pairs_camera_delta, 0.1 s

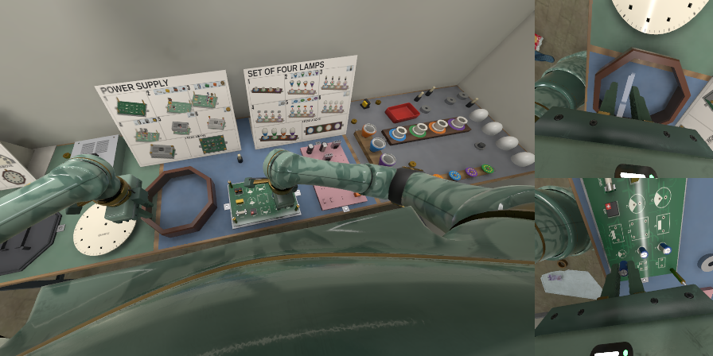R 37 72 587, 0 45 89, -24 -87 44, 15. L -358 95 532, -1 46 89, -21 -87 45, 23. Base. Camera 628, 0 -45 -89

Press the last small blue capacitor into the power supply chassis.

R: position x=-2 y=+13 z=+18 rotation rx=+0.0 ry=+0.5 rz=+2.0 grip=-8 | L: position x=+1 y=+0 z=+0 | base forward=+0 left=+0 turn_left=+0.0
